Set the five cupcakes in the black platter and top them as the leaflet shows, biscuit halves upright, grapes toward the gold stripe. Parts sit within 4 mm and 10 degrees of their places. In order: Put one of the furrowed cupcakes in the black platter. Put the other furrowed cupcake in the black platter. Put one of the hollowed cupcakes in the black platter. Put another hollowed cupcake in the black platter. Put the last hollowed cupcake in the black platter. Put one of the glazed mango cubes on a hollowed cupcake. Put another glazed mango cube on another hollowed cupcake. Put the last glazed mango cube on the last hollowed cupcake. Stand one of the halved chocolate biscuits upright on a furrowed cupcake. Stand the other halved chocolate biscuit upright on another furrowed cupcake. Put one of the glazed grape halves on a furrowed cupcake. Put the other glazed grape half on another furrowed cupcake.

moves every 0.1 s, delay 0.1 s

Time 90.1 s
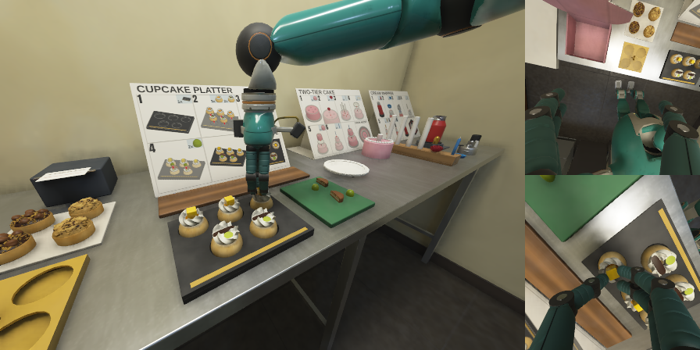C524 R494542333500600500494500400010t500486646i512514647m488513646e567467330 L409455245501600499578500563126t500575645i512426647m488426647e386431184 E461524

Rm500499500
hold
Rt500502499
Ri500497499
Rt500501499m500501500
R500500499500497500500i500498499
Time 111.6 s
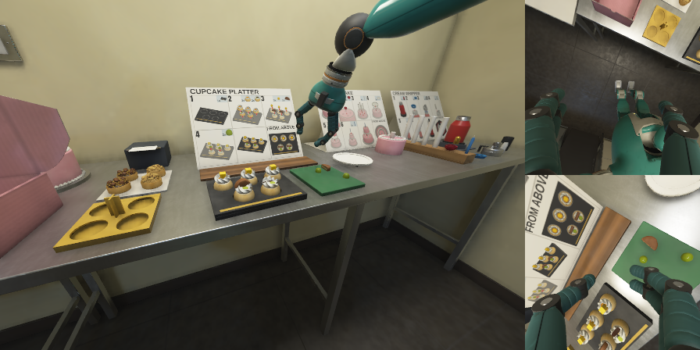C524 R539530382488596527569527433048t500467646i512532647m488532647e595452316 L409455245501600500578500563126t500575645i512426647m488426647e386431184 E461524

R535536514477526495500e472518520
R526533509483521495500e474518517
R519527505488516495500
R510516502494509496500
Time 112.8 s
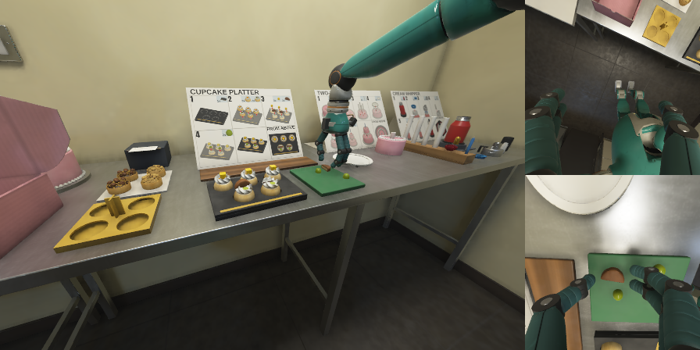C524 R551548386500600500542500409048t500467646i512532647m488532647e583462324 L409455245501600499578500563126t500575645i512426647m488426647e386432184 E461524

R500509500
R500505501
hold
hold
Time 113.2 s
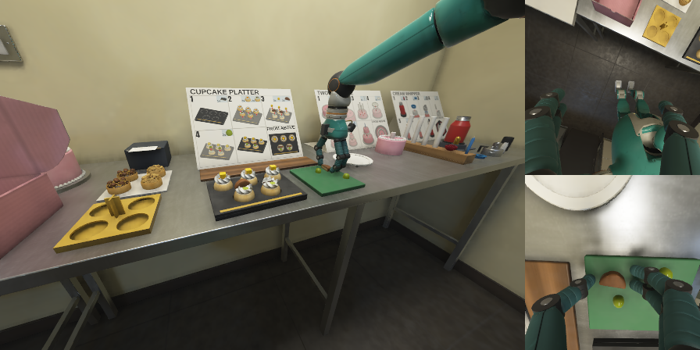C524 R551551386500600500542500409047t500467646i512532647m488532647e583463324 L409455245501600499578500563126t500575645i512426647m488426647e386432184 E461524

hold
Rt500509500i500492500m500491500
Rt500502500i500499500m500498500
Rt500506498i500496499m500495499
Rt500510497i500492498m500492498
Rt500512497i500490498m500491498
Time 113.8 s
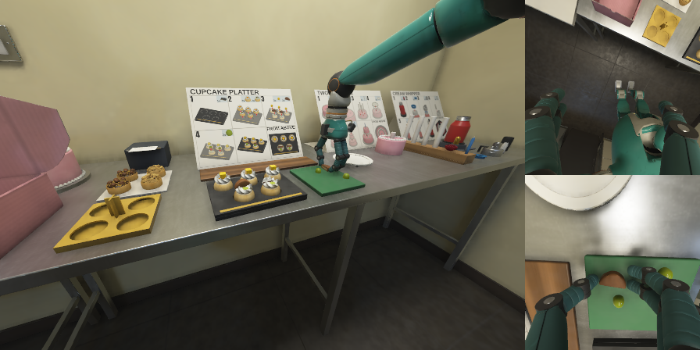C524 R551551386500600500542500409035t500475644i512526646m488526646e583463324 L409455245501600499578500563126t500575645i512426647m488426647e386432184 E461524

Rt500507499i500494500m500493499
Rt500506499i500496500m500492499
Rt500507499m500490498
Ri500497499m500489497
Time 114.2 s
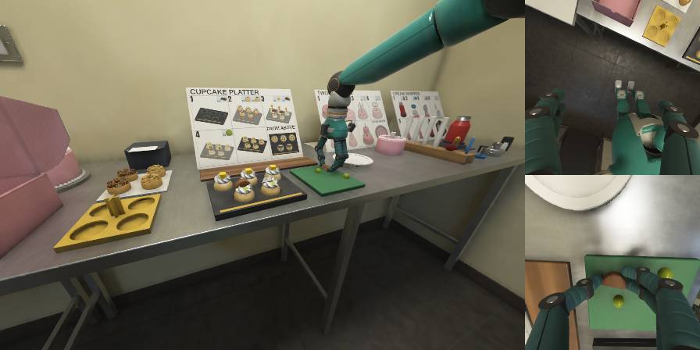C524 R551551386500600500542500409029t500477645i512519645m488526647e583463324 L409455245501600499578500563126t500575645i512426647m488426647e386432184 E461524

Rt500508498
Rt500509497i500497499m500488497
R499494498502498501500i500498500
R497482496505494502500
R492473492511487503500i500499500m500487497
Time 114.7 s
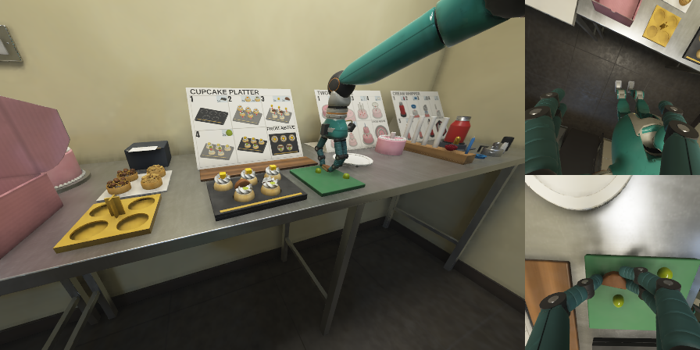C524 R551547385498600504545504411026t500478645i512516644m488526647e586460323 L409455245501600499578500563126t500575645i512426647m488426647e386432184 E461524

R485471486517480504500
R479474481521476503500
R476479478524475502500
R475485477525475501500
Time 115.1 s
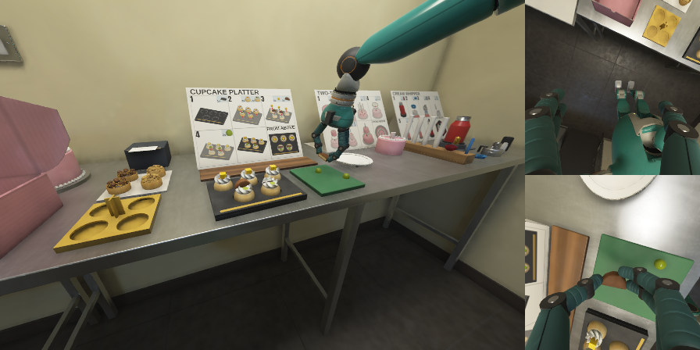C524 R544537380491596528568526431026t500478645i512516644m488526647e598451314 L409455245501600499578500563126t500575645i512426647m488426647e386432184 E461524

R475490477525476499500
R475493477525477496500
R476495478525479495500
R476497479526480493500
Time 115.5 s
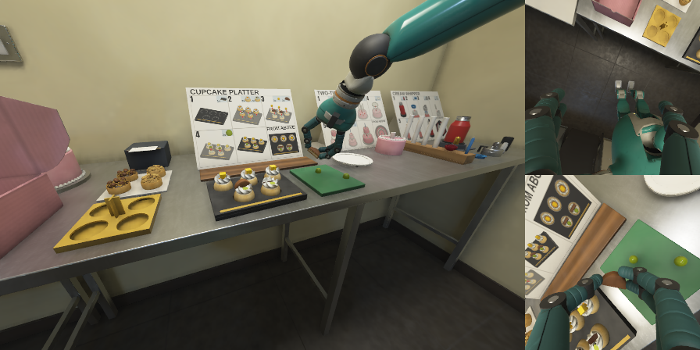C524 R533532371480581556587541472026t500478645i512516644m488526647e603450309 L409455245501600499578500563126t500575645i512426647m488426647e386432184 E461524

R475499479528481492500
R474500479529483490500
R474501479530485489500e480526521
R473503479531486488500e471533525
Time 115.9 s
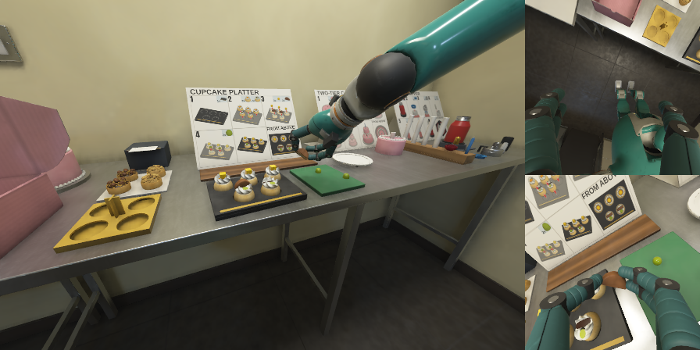C524 R522532362472556578594531512026t500478645i512516644m488526647e598458315 L409455245501600499578500563126t500575645i512426647m488426647e386432184 E461524

R472505479531488487500
R472507478531491486500
R472512478531493485500
R473516479529495486500
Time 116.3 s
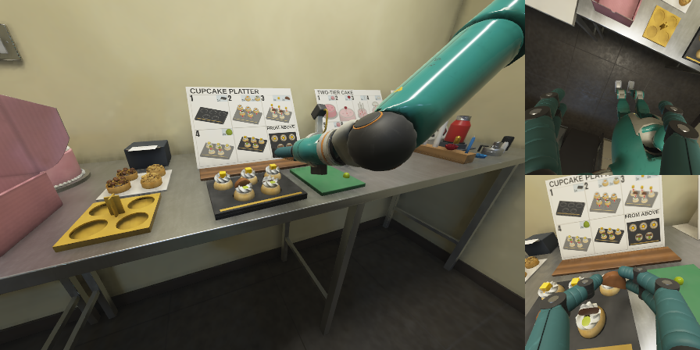C524 R509533353466525591594500535026t500478645i512516644m488526647e581477325 L409454245501600500578500563126t500575645i512426647m488426647e386431184 E461524

R477518482525498488500
R485514488518499492500
R493507494509500496500
hold
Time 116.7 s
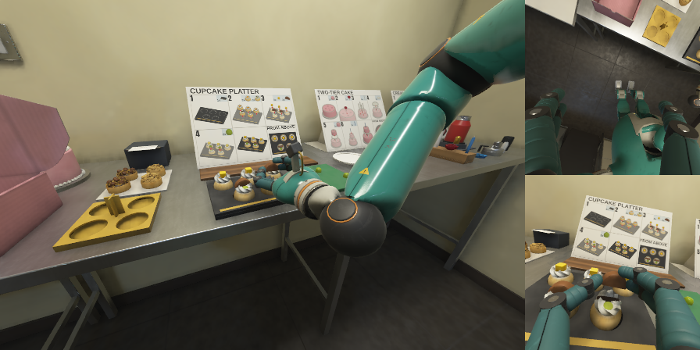C524 R501539346465500594590473534026t500478645i512516644m488526647e568492326 L409454245501600499578500563126t500575645i512426647m488426647e386431184 E461524

hold
hold
hold
R500501500
R500503500500499499500
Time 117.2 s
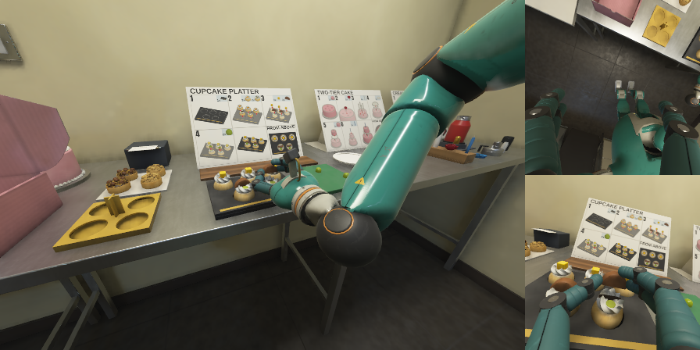C524 R501539346465500594590473533026t500478645i512516644m488526647e568493326 L409454245501600499578500563126t500575645i512426647m488426647e386431184 E461524

R501505500
R501505501500499499500
R500505500
R500505500500499500500
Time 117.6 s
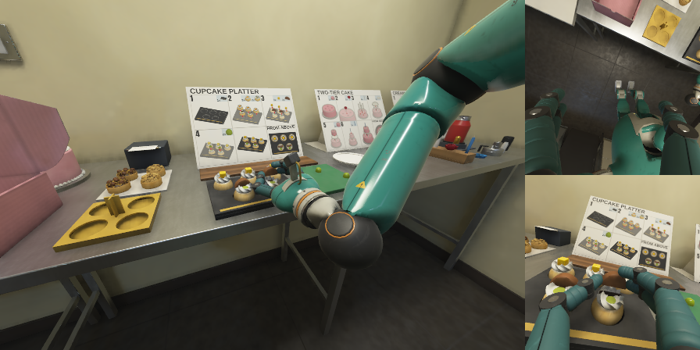C524 R501541346464501593589472535026t500478645i512516644m488526647e568493326 L409454245501600499578500563126t500575645i512426647m488426647e386431184 E461524

R500505500
R500505500
R500505500
R500504500
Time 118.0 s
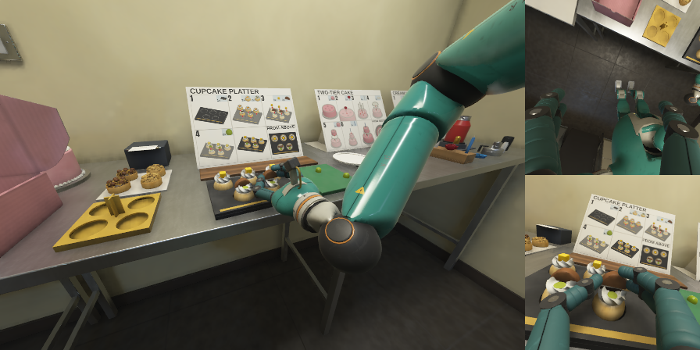C524 R501543347463501593589472535026t500478645i512516644m488526647e568494326 L409454245501600499578500563126t500575645i512426647m488426647e386431184 E461524

R500503500
R500503500
R500503500
R500503500
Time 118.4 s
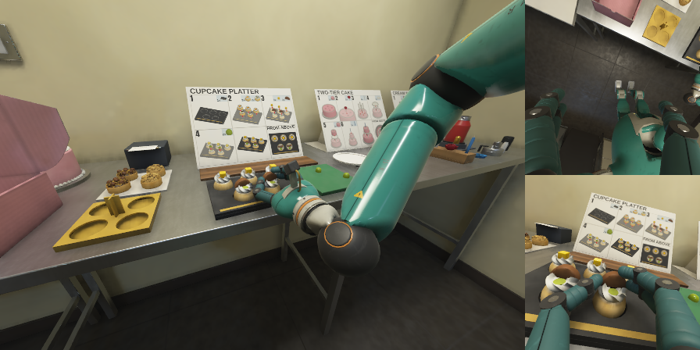C524 R501544347463500593589472535026t500478645i512516644m488526647e568495325 L409454245501600499578500563126t500575645i512426647m488426647e386431184 E461524

hold
R501502500
hold
R500500500
hold
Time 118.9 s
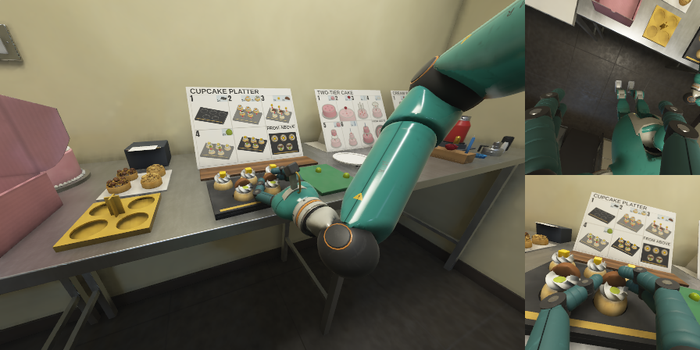C524 R501545347463500593589472535026t500478645i512516644m488526647e568496325 L409454245501600499578500563126t500575645i512426647m488426647e386431184 E461524

hold
hold
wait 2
Rt500507498m500490498
Rt500502499m500497499
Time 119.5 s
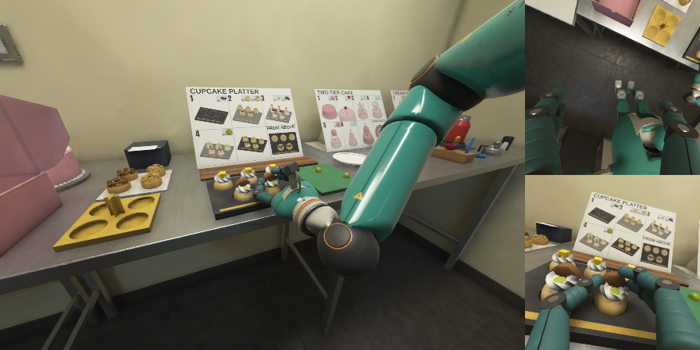C524 R501545347463501593589472535026t500478645i512516644m488526647e568495325 L409454245501600499578500563126t500575645i512426647m488426647e386431184 E461524

Rt500499500i500501500m500501500
Rt500498500i500502500m500502500
Rt500497500i500504500m500503500
Rt500496500i500505500m500504500
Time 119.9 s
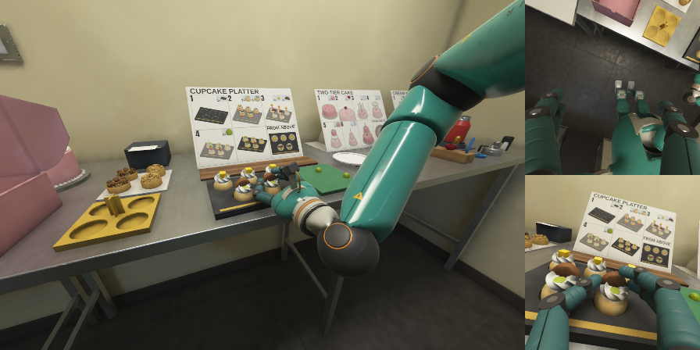C524 R501545347463501593589472535032t500475645i512518644m488529647e568495325 L409454245501600499578500563126t500575645i512426647m488426647e386431184 E461524

Rt500495500i500509501
Ri500508502m500500499
Ri500507502m500498500
hold
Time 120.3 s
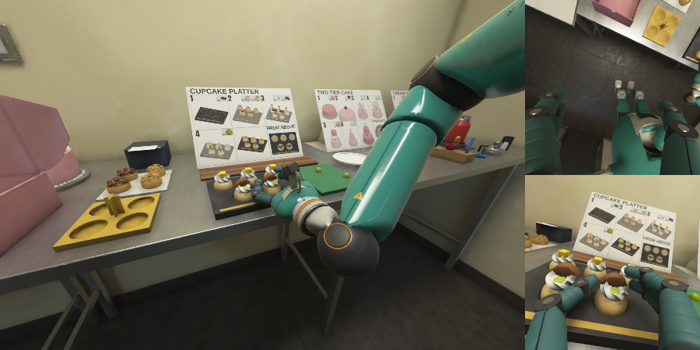C524 R501545347463501593589472535041t500471645i512526646m488530646e568495325 L409454245501600499578500563126t500575645i512426647m488426647e386431184 E461524

Rm500499500
hold
Ri500501500
R501498500t500499501i500499500
R502488501497500502500t500503500i500497500m500497500
R504479503493501506500t500502500i500499500m500498500
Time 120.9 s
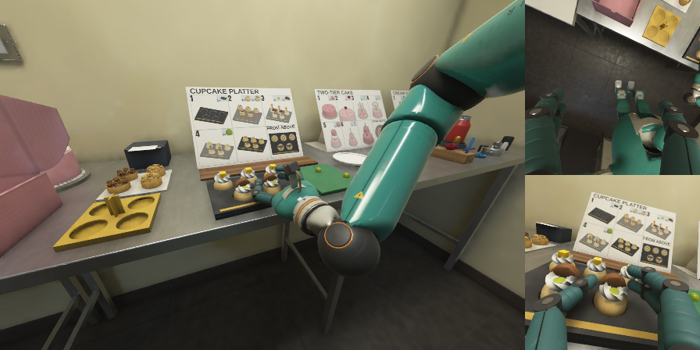C524 R501543347463502593590474536040t500470645i512527646m488528647e569494326 L409454245501600499578500563126t500575645i512426647m488426647e386431184 E461524

R510481508484502514500t500504499i500497499m500497499
R516487512476503520500t500500501i500501500m500499500
R518492514473505523500t500499500m500501500
R517494513472507524500m500501501
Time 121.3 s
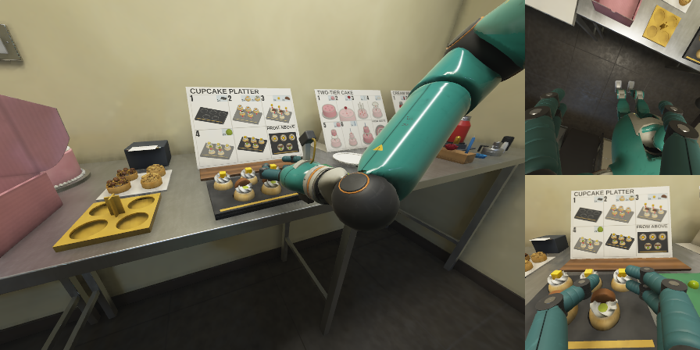C524 R507537351465520591594510534037t500472645i512526646m488526646e581481325 L409454245501600499578500563126t500575645i512426647m488426647e386431184 E461524

R516496513472509523500
R516496513472511523500
R516497513472513522500
R516498512473515521500
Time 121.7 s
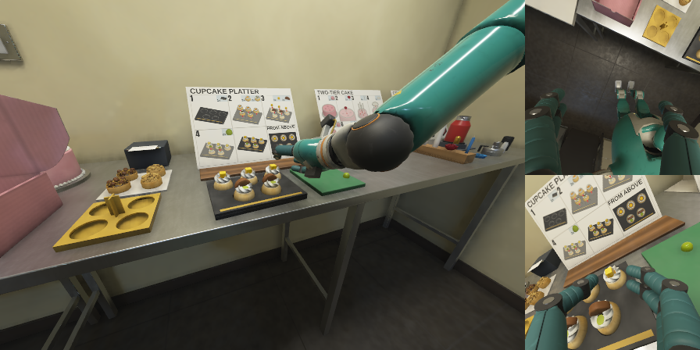C524 R515536357468548582584555501039t500471645i512527646m488527647e593467319 L409454245501600499578500563126t500575645i512426647m488426647e386431184 E461524

R515498512473517520500
R514499512474519518500
R514499513474521517500
R515500513474522516500
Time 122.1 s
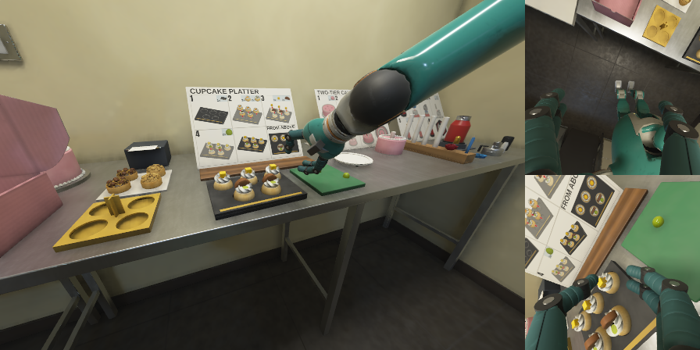C524 R521536361473566570563567461039t500471645i512527646m488527647e599457314 L409454245501600499578500563126t500575645i512426647m488426647e386431184 E461524

R515500513475524515500
R515501513476525514500
R515502513477526512500
R515502512477528510500
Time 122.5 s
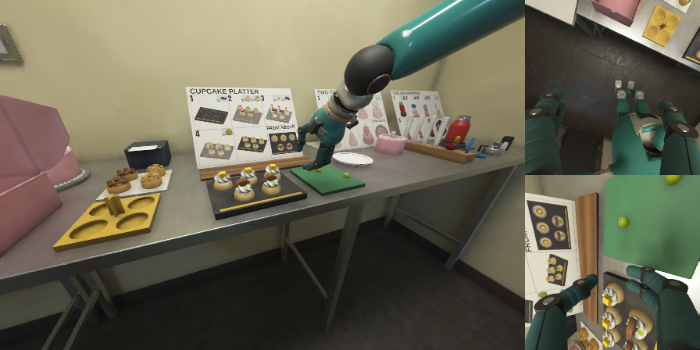C524 R528537367479582553526557422039t500471645i512527646m488527647e601453312 L409454245501600499578500563126t500575645i512426647m488426647e386431184 E461524

R514503512477529508500
R514504513478530507500
R515505513479531505500e489502509
R515506513480531503500
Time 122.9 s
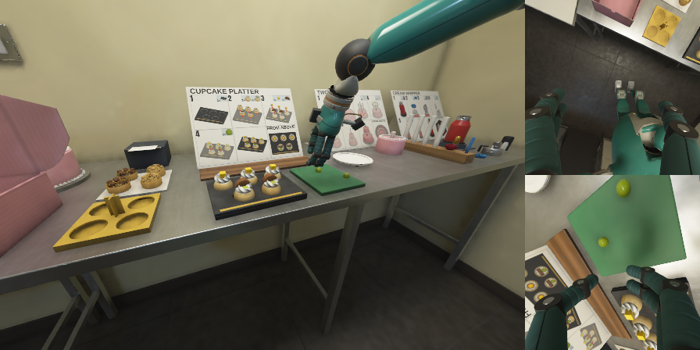C524 R534539371488594531481528406039t500471645i512527646m488527647e598454315 L409454245501600499578500563126t500575645i512426647m488426647e386431184 E461524

R515507513481532501500
R515510513482533499500
R515513513483532497500
R513514512485529496500
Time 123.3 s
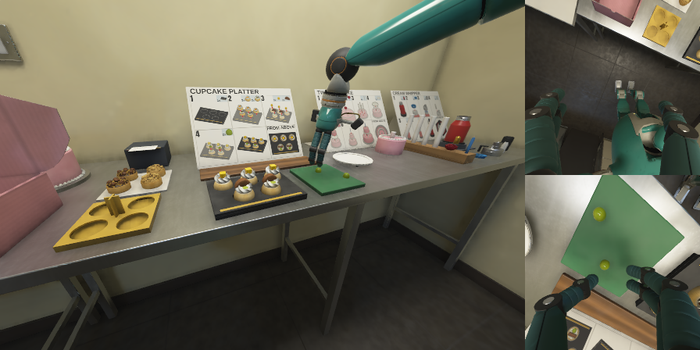C524 R541543377497600508438504422039t500471645i512527646m488527647e590459320 L409455245501600499578500563126t500575645i512426647m488426647e386431184 E461524

R508509507491518497500
hold
R500500500500501500500
R500500500
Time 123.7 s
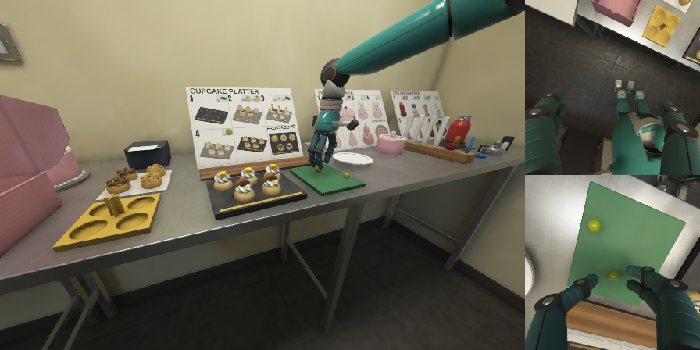C524 R543545378500600500426499433039t500471645i512527646m488527647e586462323 L409454245501600500578500563126t500575645i512426647m488426647e386431184 E461524

hold
hold
hold
R500506500t500503500i500497500m500497499
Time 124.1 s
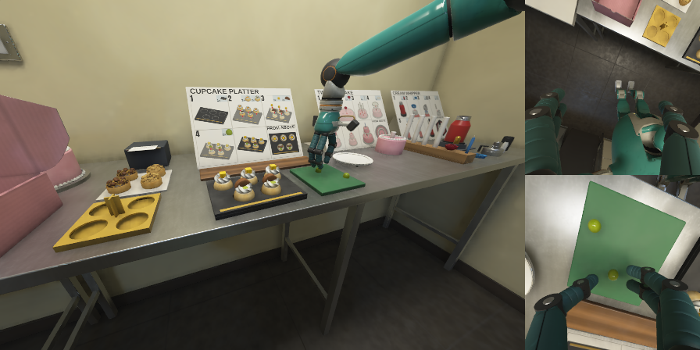C524 R543545378500600500426500433039t500471645i512527646m488527647e586462323 L409455245501600499578500563126t500575645i512426647m488426647e386431184 E461524

R500512500t500502500i500498500
R500514500501500499500t500502500i500498500
R500510501t500502500i500498500m500498500
R500506500500500500500t500506499i500495499m500495499
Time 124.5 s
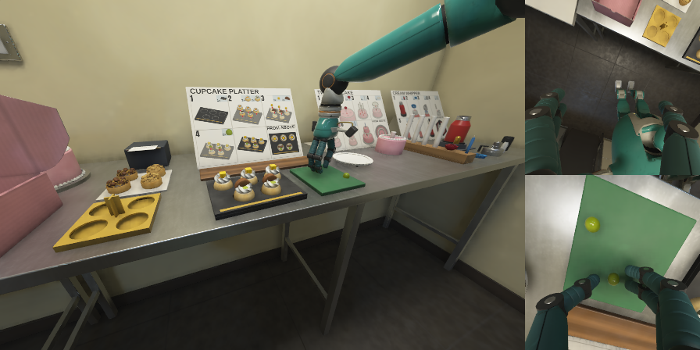C524 R543550378500600501426501433034t500474645i512525646m488524646e585464323 L409455245501600499578500563126t500575645i512426647m488426647e386431184 E461524

Rt500501500i500499500m500499500
Rt500499501i500501501m500501501
Ri500502501
Rt500503500i500497500m500497500
Rt500505500i500495500m500495500
Rt500505500m500495500
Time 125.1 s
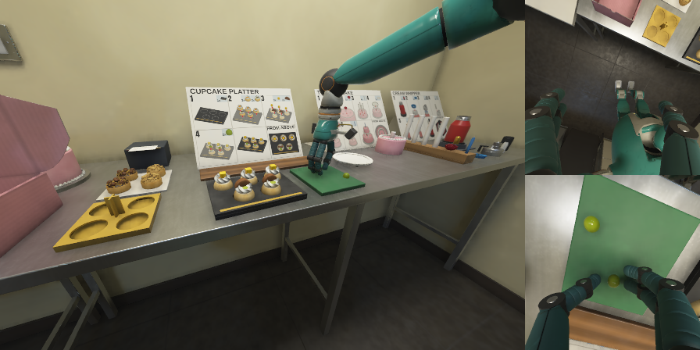C524 R543550378500600500426500433029t500476645i512522647m488522647e585464323 L409455245501600499578500563126t500575645i512426647m488426647e386431184 E461524

Rt500505500i500495500m500495500
Rt500505500i500495500m500495500
Rt500505500i500495500m500495500
Rt500505500i500495500m500495500
